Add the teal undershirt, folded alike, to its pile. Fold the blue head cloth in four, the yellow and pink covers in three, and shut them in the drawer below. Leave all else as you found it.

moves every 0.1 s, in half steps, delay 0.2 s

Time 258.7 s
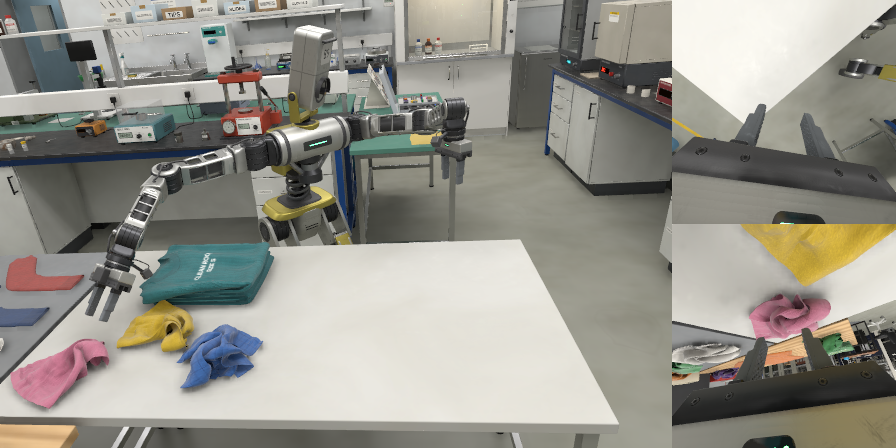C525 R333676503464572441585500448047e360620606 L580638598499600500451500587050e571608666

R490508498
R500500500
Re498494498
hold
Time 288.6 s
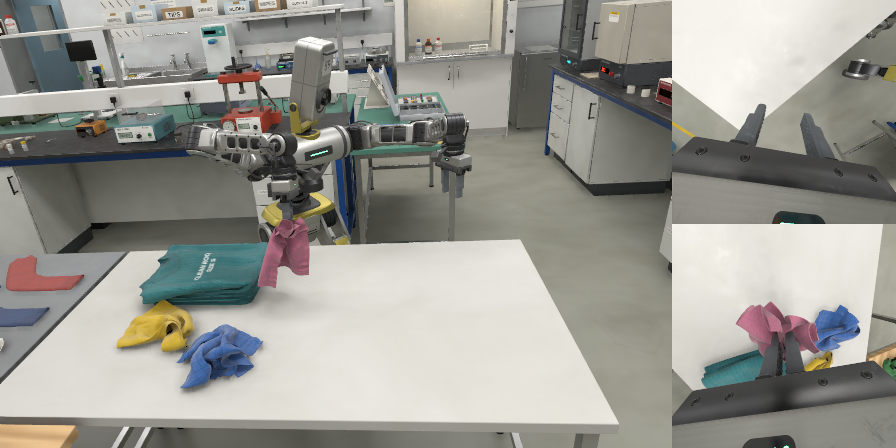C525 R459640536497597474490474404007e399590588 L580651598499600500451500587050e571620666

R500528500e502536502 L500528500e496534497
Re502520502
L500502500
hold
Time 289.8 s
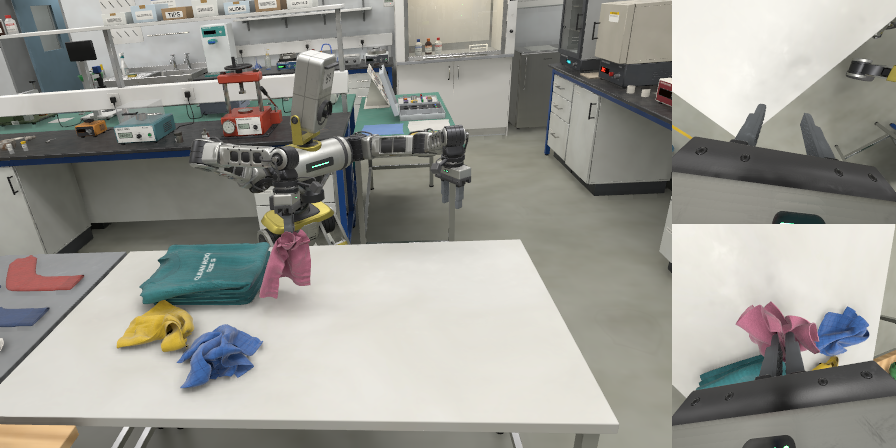C525 R459648536497597474490474404007e399599589 L580658598499600500451500587050e571628666

R504510511
R508524524
R513538537
R516546546
R516550552
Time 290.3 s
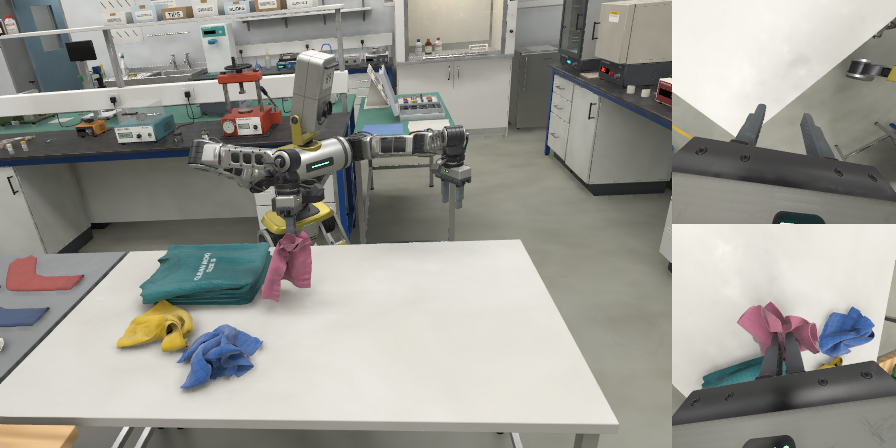C525 R460652540497597474490474404007e399600589 L580658598499600500451500587050e571628666

R516550554
R514548556
R511546557500498500500
R511546557498498500500
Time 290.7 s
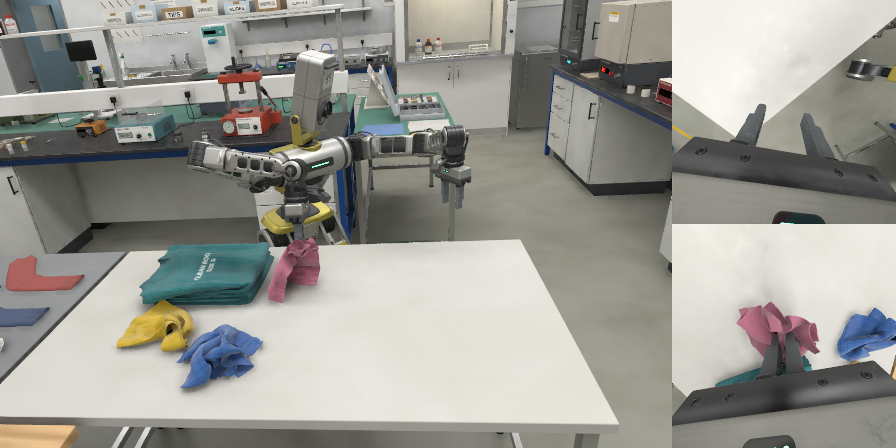C525 R464662551497596474490474404007e397601589 L580658598499600500451500587050e571628666

R511544557494500499500
R511542559494500501500
R511540561494500501500
R509540561494500501500e524496494
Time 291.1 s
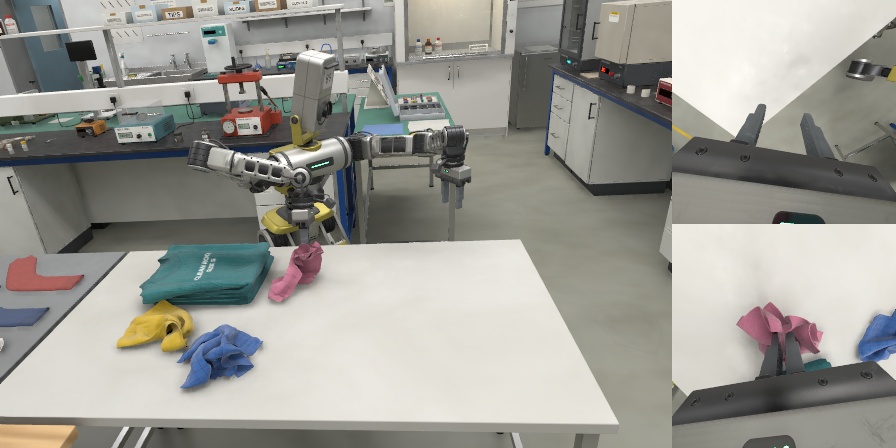C525 R466672563497596471490471405007e398600588 L580658598499600500451500587050e571628666

R509538561494500501500
R508536563494500501500e536498491
R506534562492500500500e541508486
R505530556490500500500e544508484
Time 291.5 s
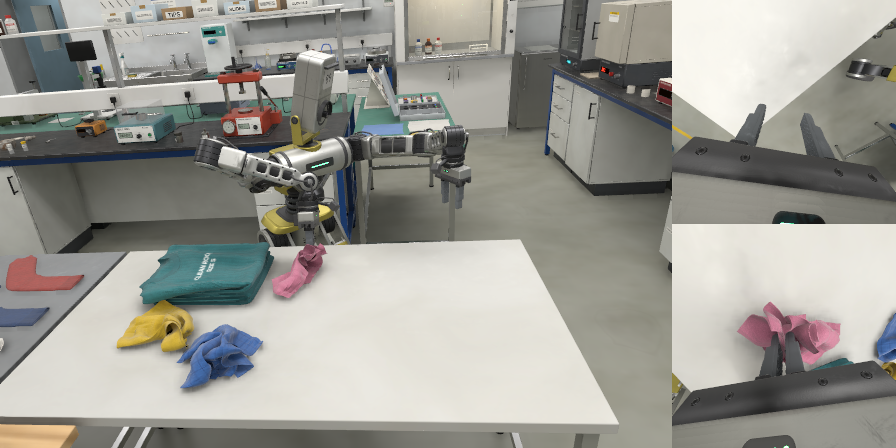C525 R468680577496594466491466407007e404599588 L580658598499600500451500587050e571628665

R505526548492500500500e547508487
R503518537494500501500e539512487
R503512527496500501500e527512489
R501506515498500500500e515508495
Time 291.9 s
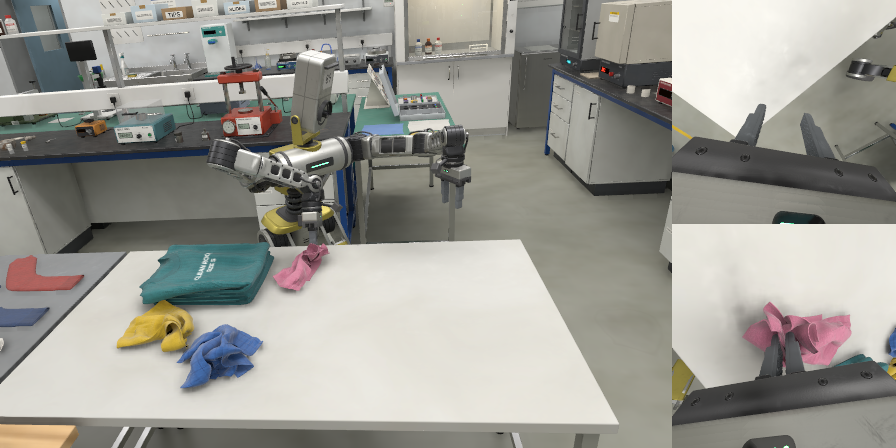C525 R469686588496591460491459409007e413600585 L580658598499600500451500587050e571628665

hold
hold
hold
R500500500500502500540
R500500500500502500540
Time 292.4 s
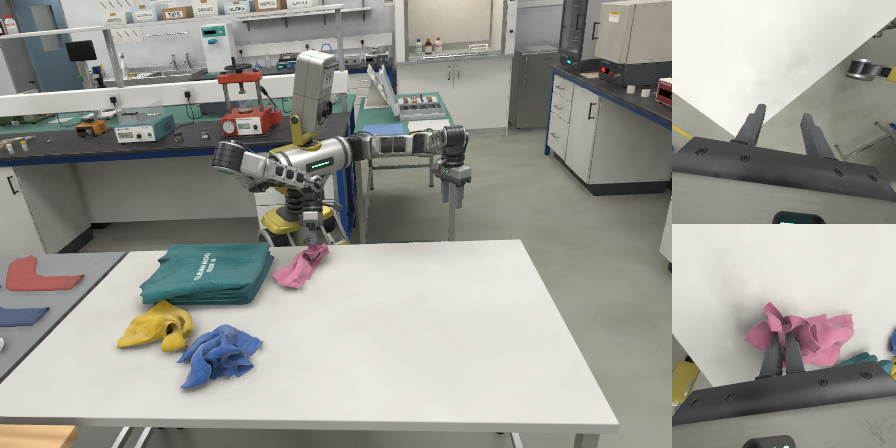C525 R469688591496591458491458410007e417602583 L580658598499600500451500587050e571628666

R500500500500500500540
R500500498500500500515
hold
R500500500
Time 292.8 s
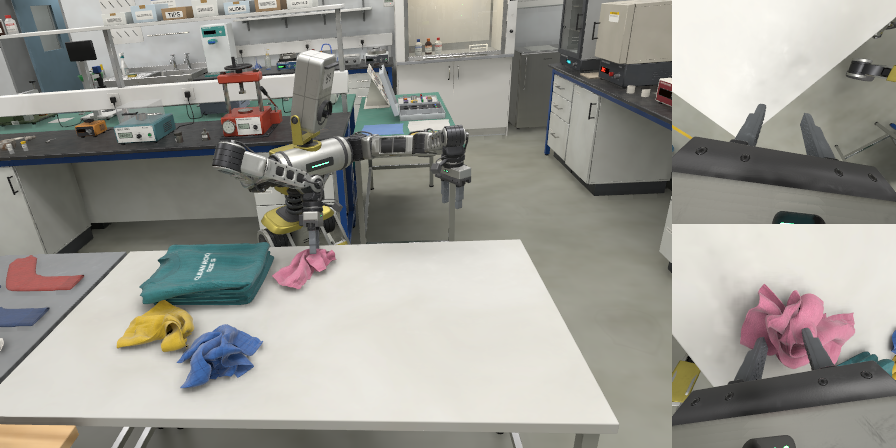C525 R469688591496591458491458410055e417601583 L580658598499600500451500587050e571628666

hold
hold
hold
hold
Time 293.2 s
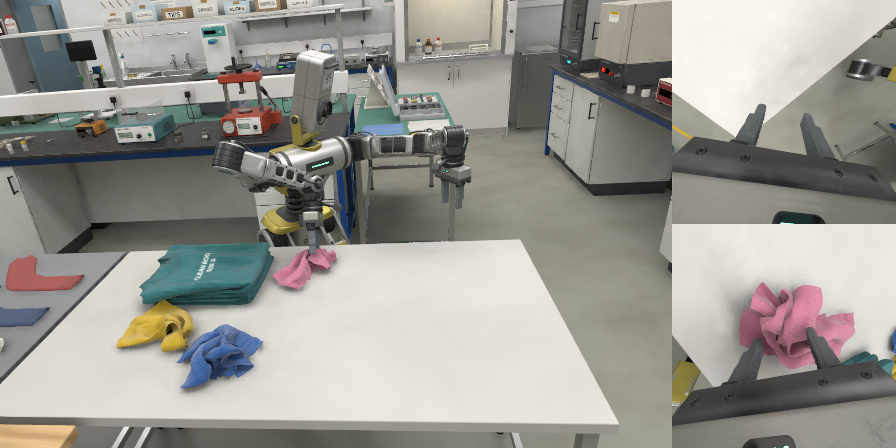C525 R469688591496591458491458410060e417601583 L580658598499600500451500587050e571628666

hold
R502482513502500500500
R503460527506498499500
R504438533508498500500
R504424531511500498500e465476522
R503420517515500499500e454486518
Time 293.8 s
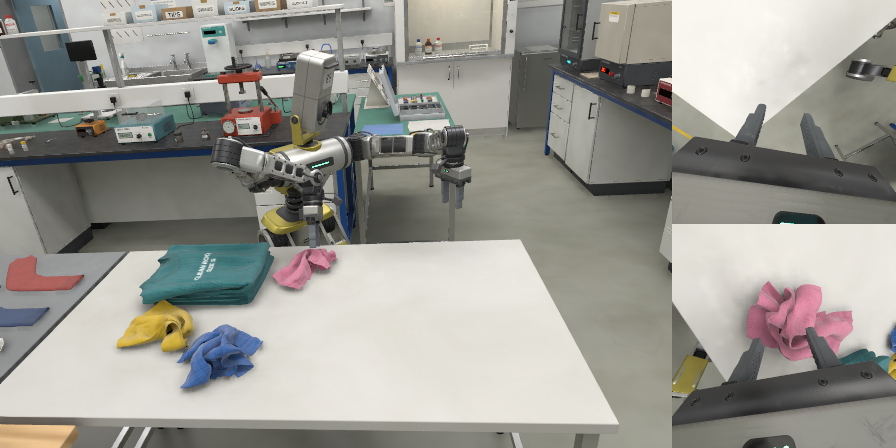C525 R470682594496592461491460409060e416599585 L580658598499600500451500587050e571628666

R498424500516500499500e448496514
R492430476516500499500e443508509
R490434459515500499500e446518506
R486442444515500499500
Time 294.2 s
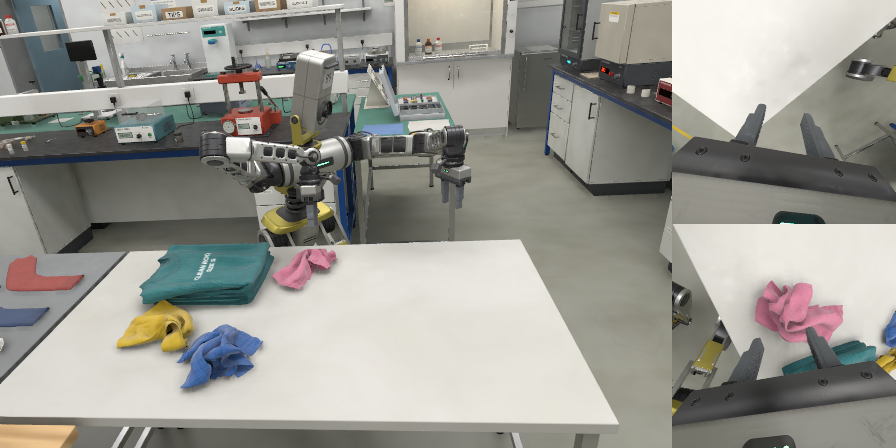C525 R470665597497595470491470405060e407595589 L580658598499600500451500587050e571628666

R485450440513500498500
R486464444508500500500
R490478457506500501500
R494490476
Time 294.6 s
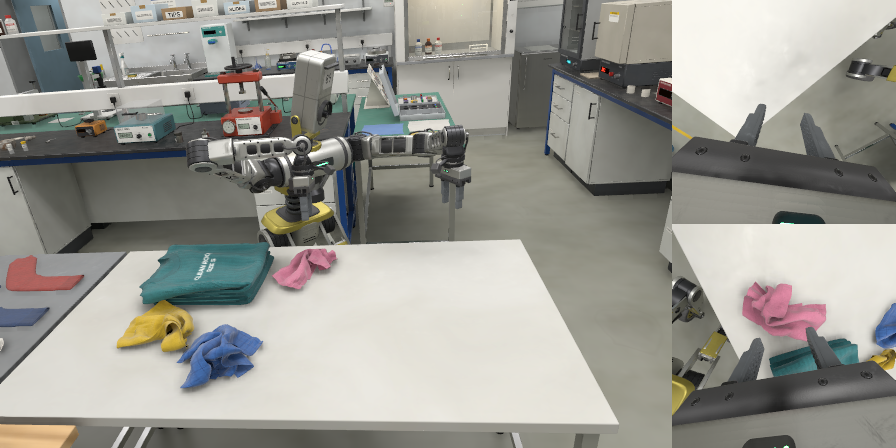C525 R467653585499598481491481402060e396600590 L580658598499600500451500587050e571628666

hold
R500500500
hold
hold
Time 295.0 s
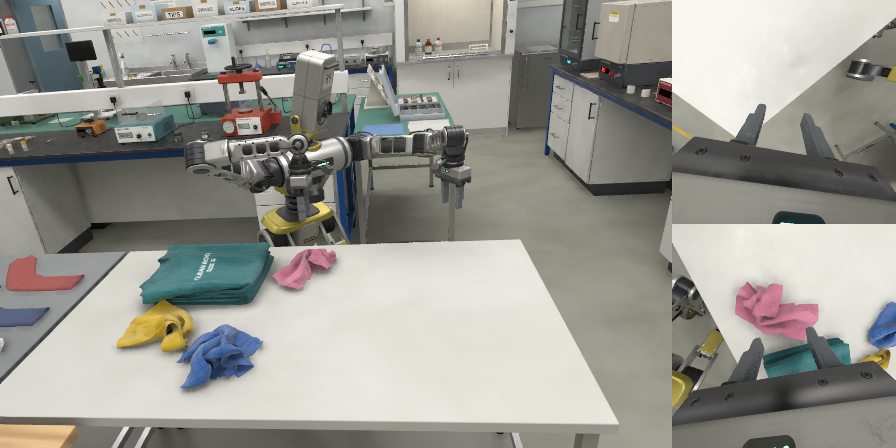C525 R466651581498598483491483402060e395601590 L580658598499600500451500587050e571628666

R500498498500502500500
R497498493500504498500
R494496489498506498500
R489492482497508495500
R487490475497510495500e482498511
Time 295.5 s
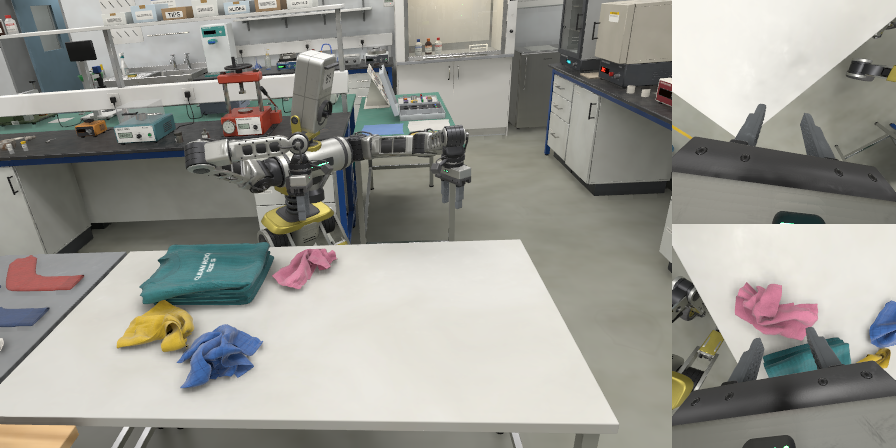C525 R466651580499598483489483402060e394601590 L580658598499600500451500587050e571628666

R482490468497512493500e477498514
R477486463496514491500e473502515
R472484458496518491500e468504516
R466484455496520489500e468504518
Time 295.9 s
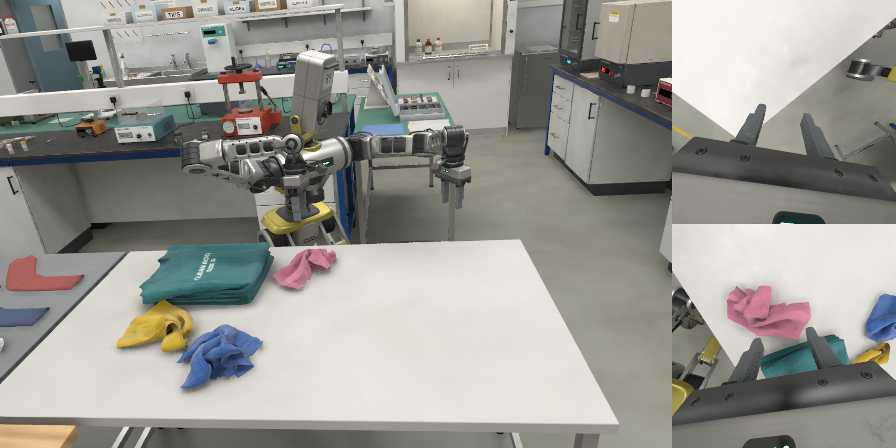C525 R463649575501598481482481404060e391601592 L580658598499600500451500587050e571628665

R461484450496522489500e464508519
R453484446494524487500e461512521
R450486443495524485500e459516523
R444488442497524483500e459520523
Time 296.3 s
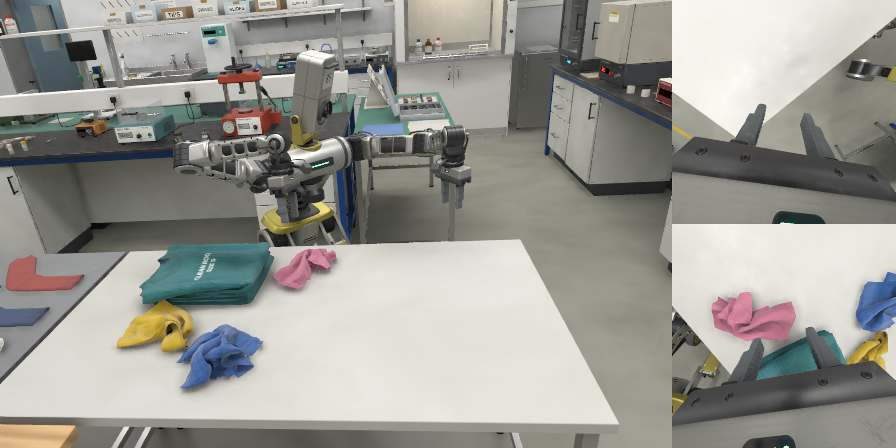C525 R456645565506597477466480408060e383603595 L580658598499600500451500587050e571628666

R440492441497526483500e459526523
R436496443498526481500e459532521
R433502444498526481500e459536521
R433510444500526480500e464540517
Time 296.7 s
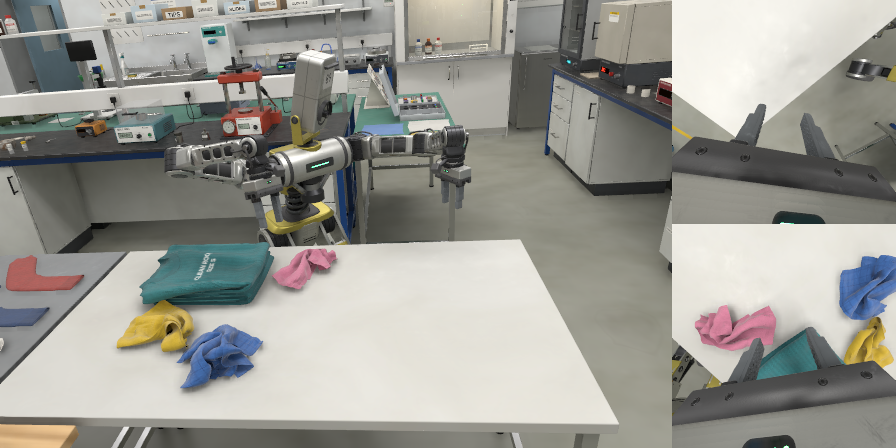C525 R442643551514595473445484418060e372609601 L580659598499600500451500587050e571628666

R435520447500524480500e467550514
R439528447502522480500e471552511
R446536451502520480500e479554504
R454544452504518480500e484556501
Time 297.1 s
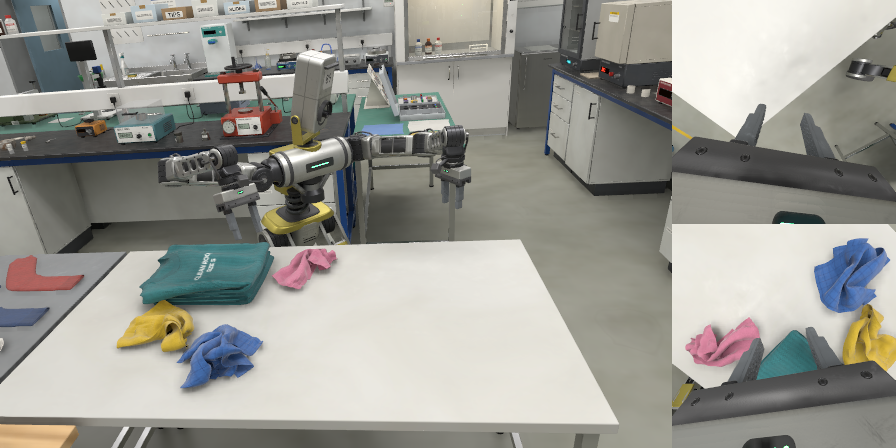C525 R430645541522593470431493428060e366616604 L580659598499600500451500587050e571628666

R466552453503516482500e491556496
R478558455503512482500e498556487
R490562457505510485500e505554483
R506562458505506487500e515552476
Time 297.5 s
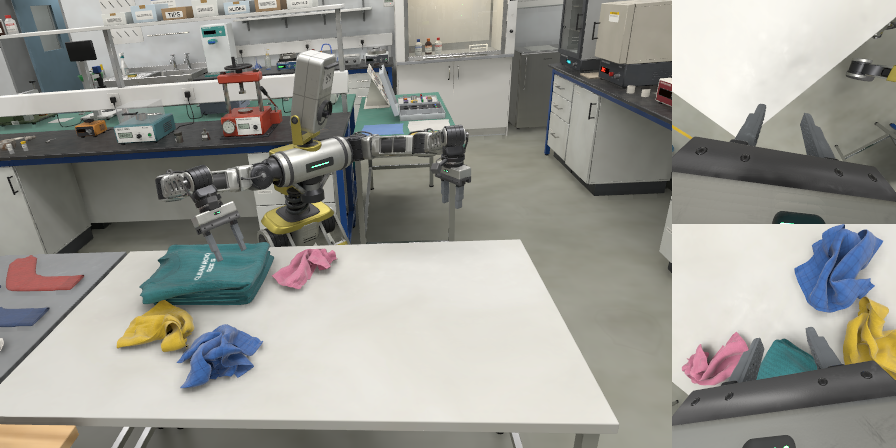C525 R420654530532589468422506438060e363629604 L580658598499600500451500587050e571628666

R518562459504504491500e522550472 Le498500500
R532558459503502493500e527542468
R544550460501498494500e536534462
R552546463498494498500e537526464
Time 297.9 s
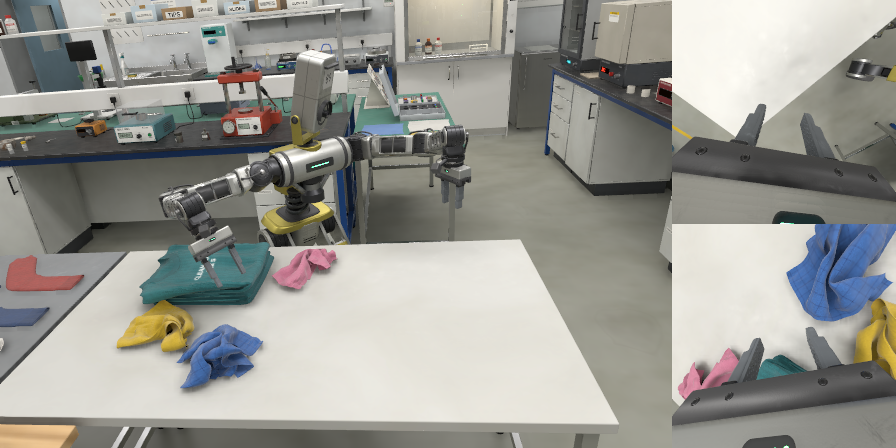C525 R420668522540587470420516442060e366640599 L580658598499600500451500587050e571628666

R558538464498494502500e541518465
R562528463495492503500e549508459
R564518466493492507500e548500462
R559508469492494509500e548490464
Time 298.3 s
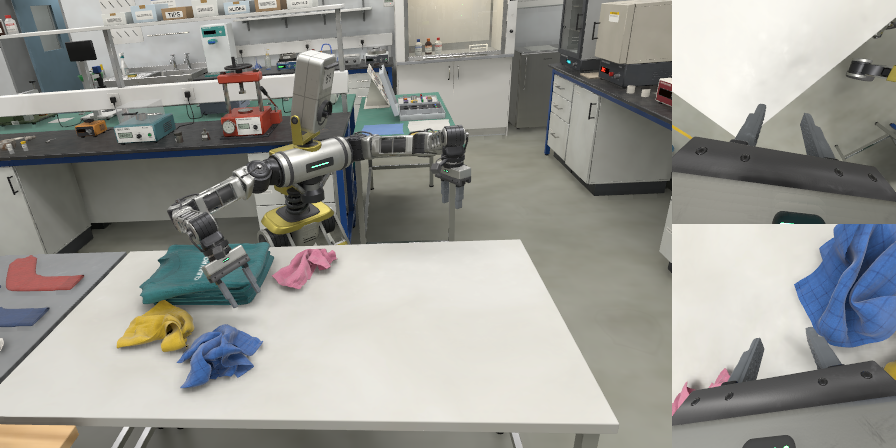C525 R431677513543586471422518440060e374646591 L580658598500600500451500587050e571628666

R550504473496500509500e545484470
R535502476502506509500e542478473
R520502481507514507500e535474478
R507500487511522508500e530472483
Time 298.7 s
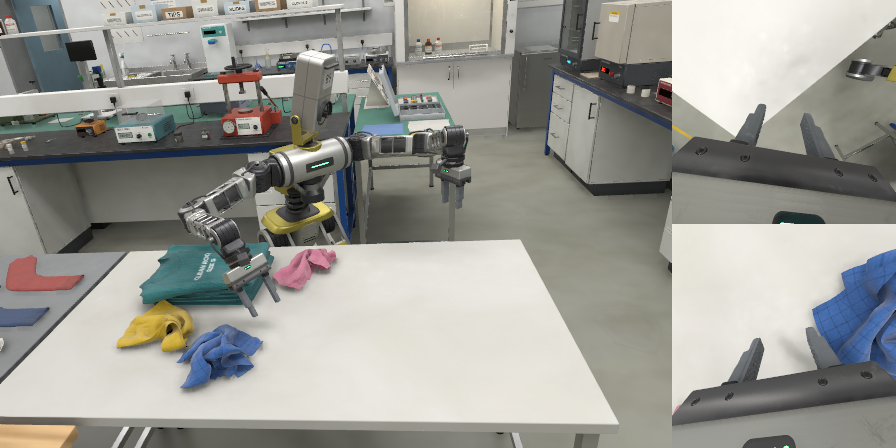C525 R444680506539587469424511436060e385645583 L580658598500600500451500587050e571628665

R498496489511526508500e527470487 Le500498500
R492492488509526508500e525470488
R486488487506526509500e520470494
R482484486504526509500e517470495
